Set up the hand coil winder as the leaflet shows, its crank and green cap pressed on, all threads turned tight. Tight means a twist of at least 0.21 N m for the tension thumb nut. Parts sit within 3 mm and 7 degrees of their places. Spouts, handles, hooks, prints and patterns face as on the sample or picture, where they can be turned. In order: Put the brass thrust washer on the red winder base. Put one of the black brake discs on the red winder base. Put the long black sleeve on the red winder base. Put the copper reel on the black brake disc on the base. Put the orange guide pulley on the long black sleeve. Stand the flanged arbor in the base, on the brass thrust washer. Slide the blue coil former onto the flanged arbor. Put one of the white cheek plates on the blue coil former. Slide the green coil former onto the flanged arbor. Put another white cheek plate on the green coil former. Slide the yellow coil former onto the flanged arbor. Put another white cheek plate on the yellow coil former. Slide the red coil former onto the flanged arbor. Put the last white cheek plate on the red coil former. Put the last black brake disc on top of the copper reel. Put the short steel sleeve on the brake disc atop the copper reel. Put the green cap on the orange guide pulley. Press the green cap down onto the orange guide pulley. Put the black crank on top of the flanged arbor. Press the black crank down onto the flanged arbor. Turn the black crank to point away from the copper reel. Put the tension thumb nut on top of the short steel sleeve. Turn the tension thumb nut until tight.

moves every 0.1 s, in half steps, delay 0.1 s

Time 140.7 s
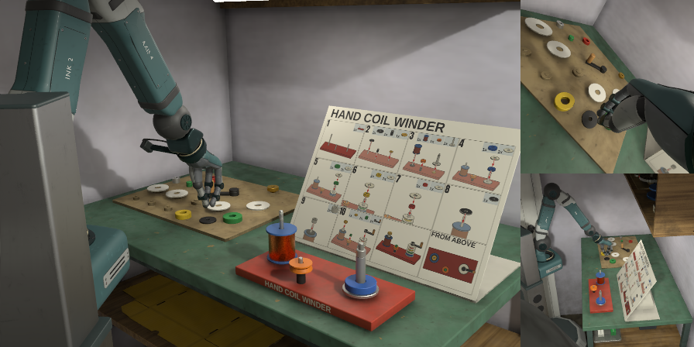C516 R469610563500600500554500584001t515538624i524554626m506554625e428486493

R503500514500498500500t500471500i499526500
R504500518i497518498m500520499
R505502520502498499500t500493499i498508498
R503502522
R503502522500498500500
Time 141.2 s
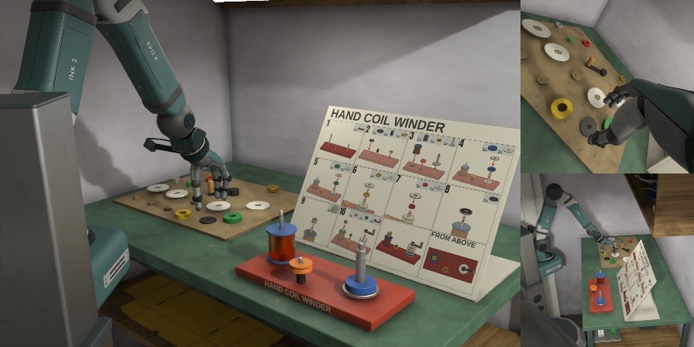C516 R470610568500600500553499585068t515506625i524588626m507589626e429487496

R504502524500498500500
R505500526500498500500
R504502524500498500500
R504502524502498499500
R504502524502498499500
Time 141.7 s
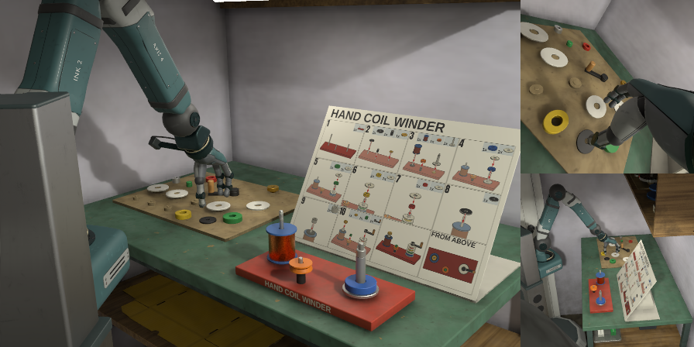C516 R471610574500600500552500586069t515505624i524589625m507589626e431489500

R504502524500498500500
R505500521500498500500
R505500520
R504502518502498499500
R503502516
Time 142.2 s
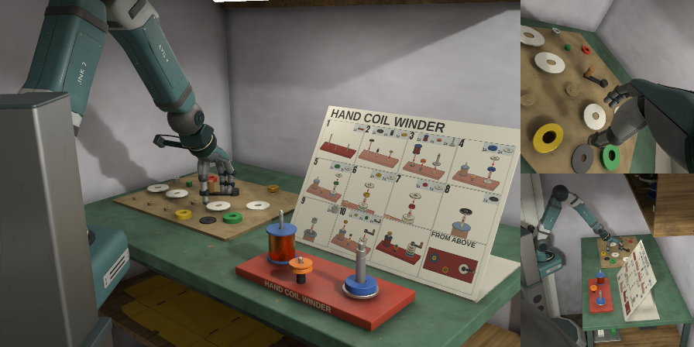C516 R472611580500600501550499587069t515505624i524589625m507589626e433491504

R502500512
R501500508
R499500504
R501500502
hold
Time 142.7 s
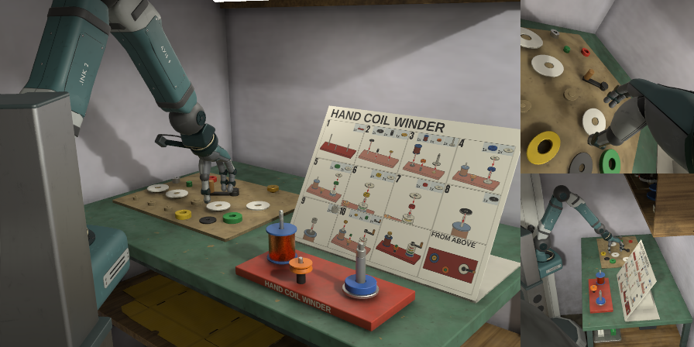C516 R473611583501600501550498587069t515505624i524589625m507589626e433492506

R500500500
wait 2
R500516500
R500532500t500505500i500494500m500495499
R500536500
R500530500t500505500i500494500m500495500
R500516500t500504500i500495500m500495500
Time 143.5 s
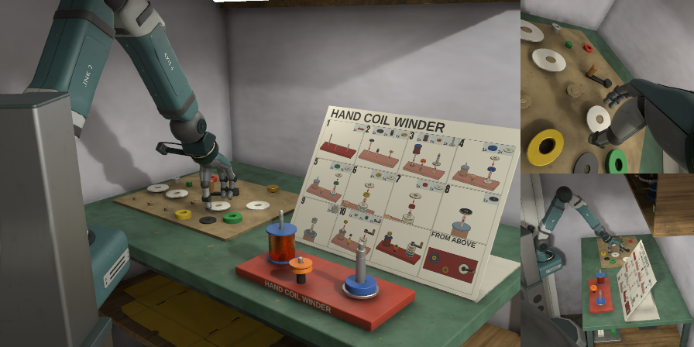C516 R473616583501600501550499587062t515508624i524585625m507585625e435494509

Rt500504500i500495500m500495500
R500500500t500504500i500495500m500495500
Rt500499500i500499500m500495500
Rt500504500i500499500m500499500
Rt500511499i499496500m500497499
Rt501518498i499493499m500494498
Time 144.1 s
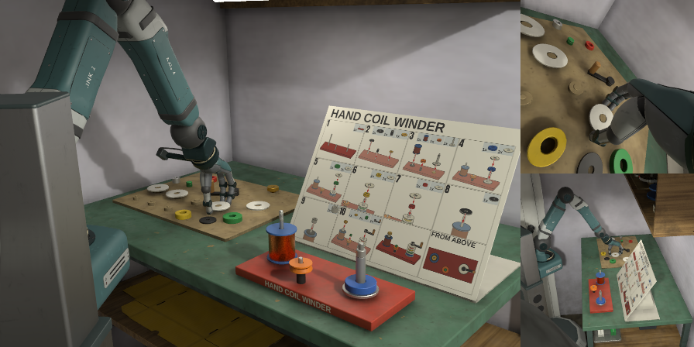C516 R473619583501600501550498587054t515511625i524579625m507580625e436495511

Rt501517498i499492499m499492498
Rt501518498i499490499m499490498
hold
R500498500
R502484499
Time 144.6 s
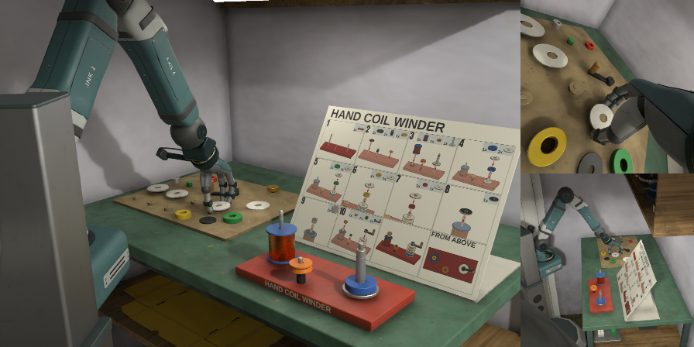C516 R473619583501600501550498587051t515513625i524578625m506579625e436495511

R503468497
R515456482500504500500
R530452464500510500500
R548456443500516500500
R562466428500520500500
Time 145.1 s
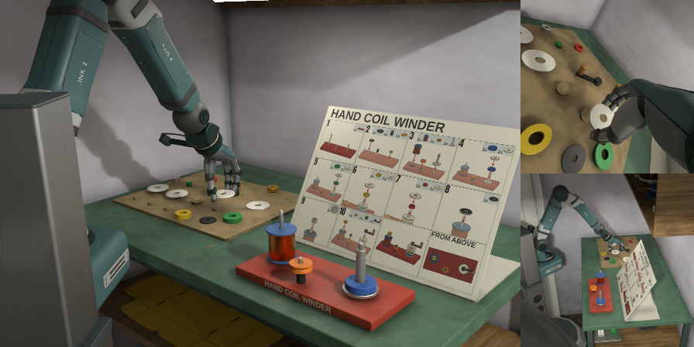C516 R478608578501600502554498584051t515513625i524578625m506579625e434491503

R567472423500524500500
R567472418498524501500
R568472414498524501500
R567474412500524500500
R565474412500526500500
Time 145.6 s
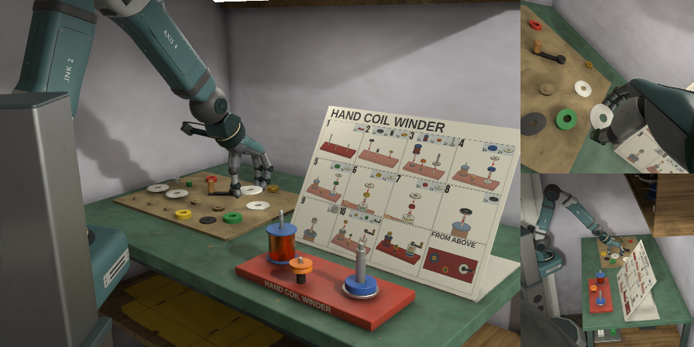C516 R495600557501600501572498570051t515513625i524578625m506579625e432486490

R565472411498526501500
R562472409497524499500
R562472407499526498500
R559472406500526500500
R558472404498526501500
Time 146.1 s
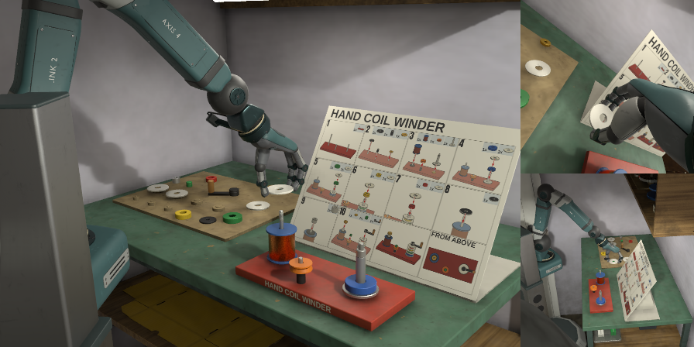C516 R510593533501600501586498550051t515513625i524578625m506579625e429484481

R556472403499526498500
R553472402499526498500
R551472400498526501500
R551472400498526501500
R548472399497524499500t500518497m501492499
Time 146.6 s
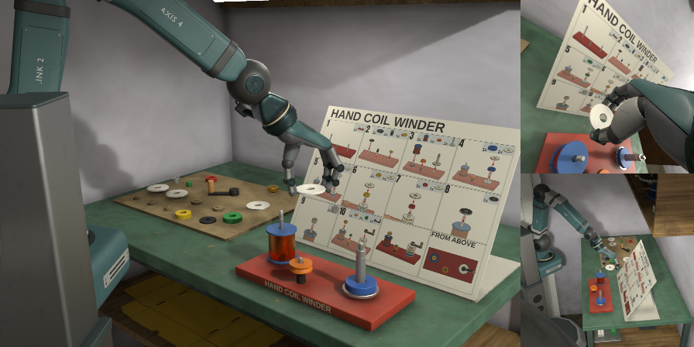C516 R524585508501600501596499528051t515513625i524578625m506579625e427483476

R546472398499524498500
R543472397500524500500
R541474397498524501500
R537478403499522498500
R532486413499520498500
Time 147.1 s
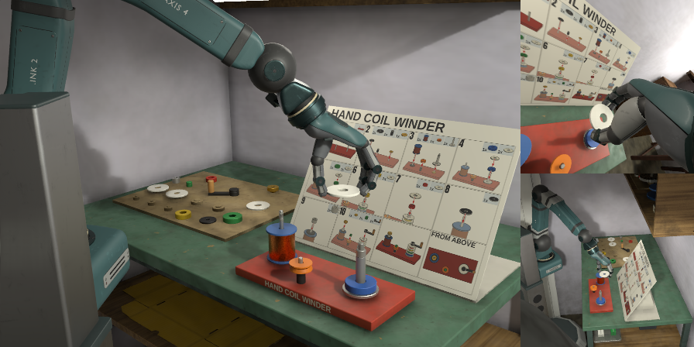C516 R536578482501600500600499505051t514513624i524578625m507580625e429483473

R524512433498514501500
R517536452498508501500
R509542471
R502536487499502498500
R499522496
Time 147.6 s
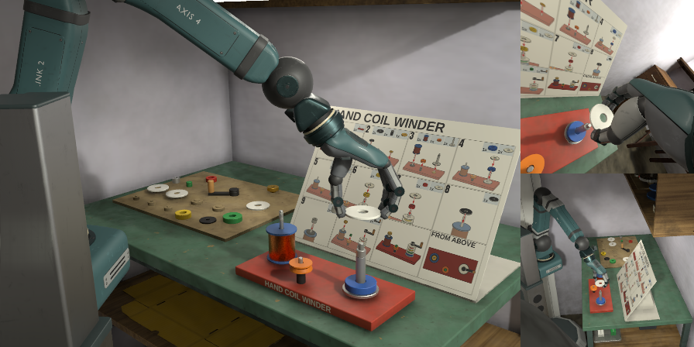C516 R540584470501600500600499496051t514513624i524578625m507580625e435485471

Rt502518498m500491498
hold
hold
R500522500
R500544500
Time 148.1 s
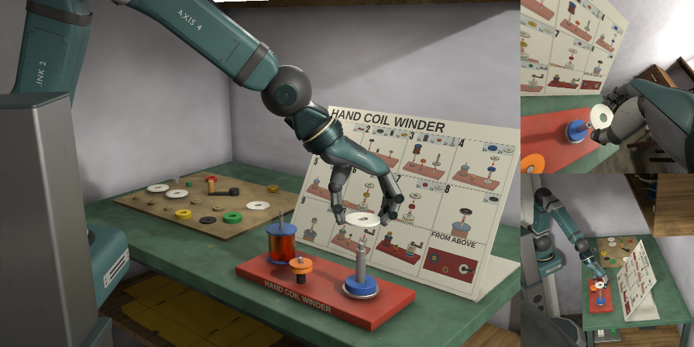C516 R540586469502600500600498495051t515513624i524578625m507579625e437485470

R500552500
R498548501
R498536501
R500524500
hold
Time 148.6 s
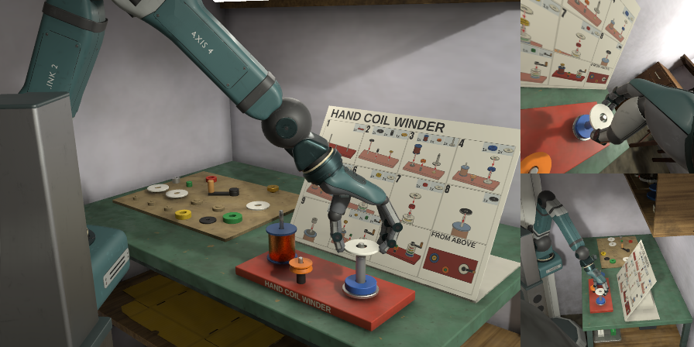C516 R540598469502600500600498496051t515513624i524578625m507579625e444487470

R500502500
hold
Rt503518498i498490499
R500502500
R500516500
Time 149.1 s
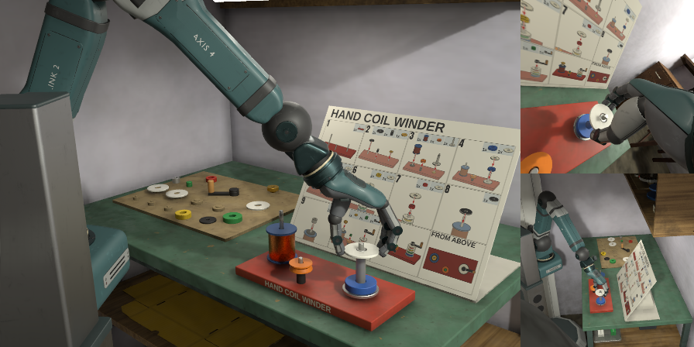C516 R540599469502600500600498496051t516513625i524578625m506579625e445488470

R500532500
R500544500
R500548500
R500542500
R500532500t500514498i499493499m500494499
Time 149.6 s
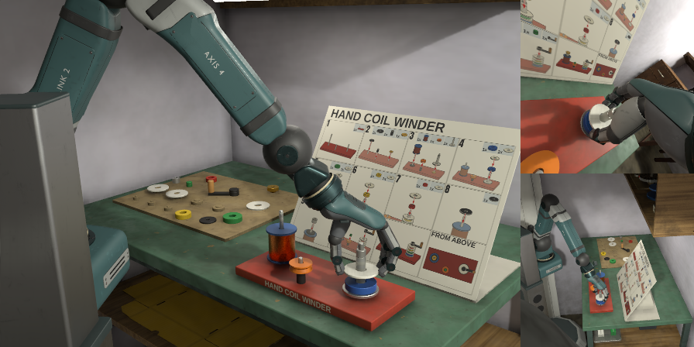C516 R540609469502600500600498496051t517513625i523578626m506579625e451490470

R498516501t500505500i500498500m500498500
Rt500499500i500501500m500501500
R500500500t500497500i500503500m500503500
Rt500495500i500505500m500505500
Rt500493500i500509500m500508500
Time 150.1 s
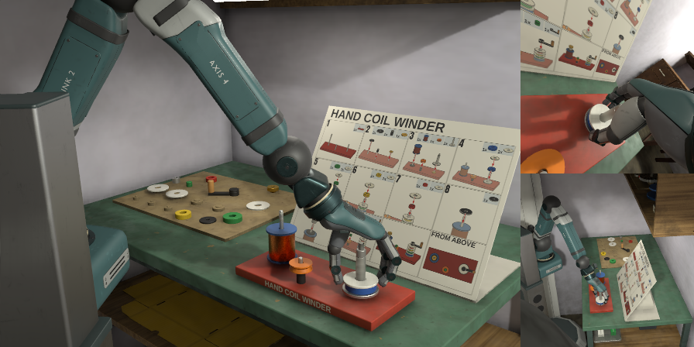C516 R540612469502600500600498496056t516510625i523581626m506581626e454492470

Rt499495500i500507500m500506500
Rt499498500i500503500
hold
hold
R500482500
R500462500
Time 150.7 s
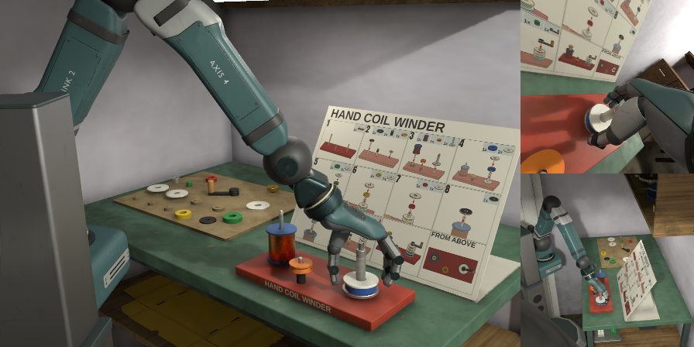C516 R540612469502600500600498496068t516505625i523588626m507588626e454492470

R498438501
R498420501
R499414503
R501422508500498500500t500504500i500497500m500495500
R499448528501494502500
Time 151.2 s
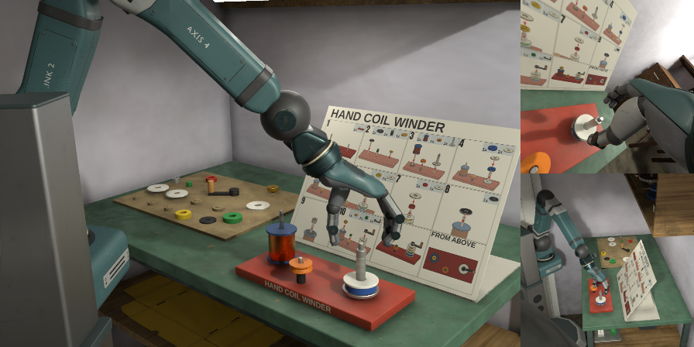C516 R540592470502600500600498496067t516505625i523588626m507588626e442487470

R495474553501488502500i500497500m500495500
R490494575500482500500t500504500i500497500
R483508594500478500500i500499500m500498500
R477512601500478500500i500498500m500499500
R469514603501476502500t500504499i500498499m500497499
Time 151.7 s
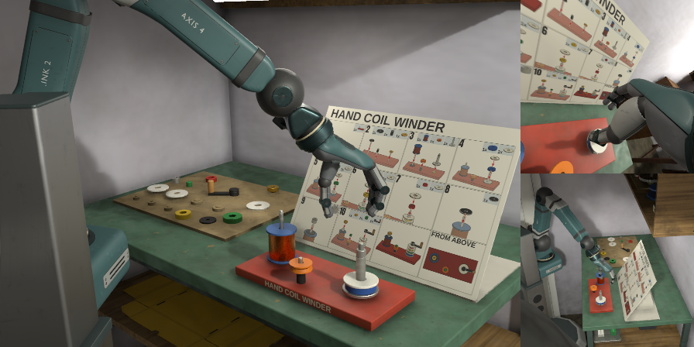C516 R537588488502600500599499511057t516511625i523583626m506582626e437485473

R461514604501476502500t499500500i500501500m500500499
R456512601502476499500i501500500m500501500
R453512598502476499500
R449514598501476502500i500499500
R443514595501476502500
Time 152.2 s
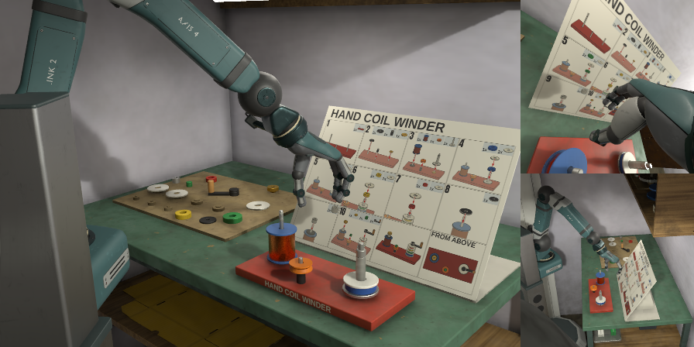C516 R526592514501600500594499533056t515511625i524583626m506582625e434485478

R438514593501476502500
R433512590500474500500
R431514589500474500500
R428514588503474501500
R427514584501476502500
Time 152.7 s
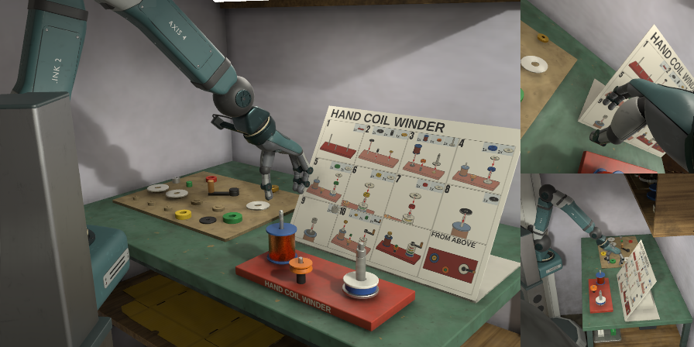C516 R509595537501600499584500555056t515511625i524582626m506582625e432484482

R424514581501474502500
R422514581501474502500
R423516577503474501500
R427522571502476499500
R441538556501482502500
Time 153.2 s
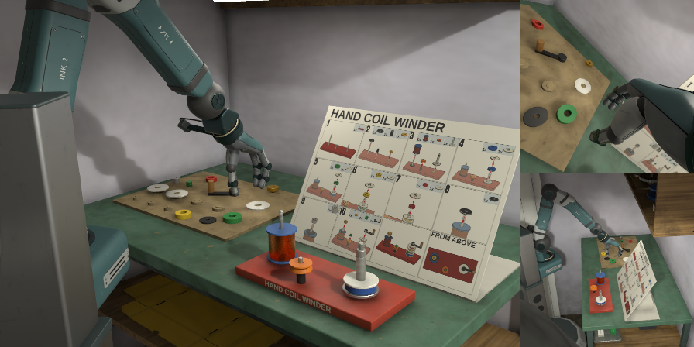C516 R490599557501600500568500573056t515511625i524582626m506582625e430485488

R458554538501488502500
R476550523
R489538510
R494520502
R496506501500498500500
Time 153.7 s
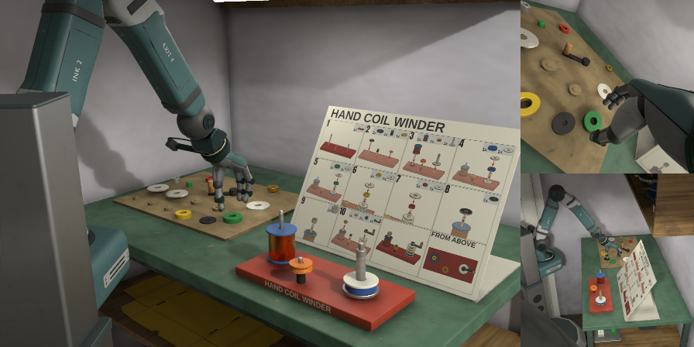C516 R482611564500600500562500578056t515511625i524582626m506582625e434488497

hold
R500500500500500500500
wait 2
R501516502
R501532502t500504500i500495500m500495500
R501534502
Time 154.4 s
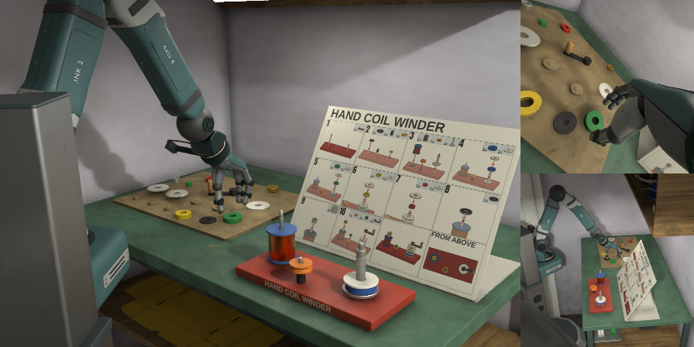C516 R482613564500600500562500579056t515511625i524582626m506582625e435489499

R500528500t500504500i500495500m500495500
R499516498t500504500i500495500m500495500
Rt500504500i500495500m500495500
R500500500t500504500i500495500m500495500
Rt500505500i500494500m500495500
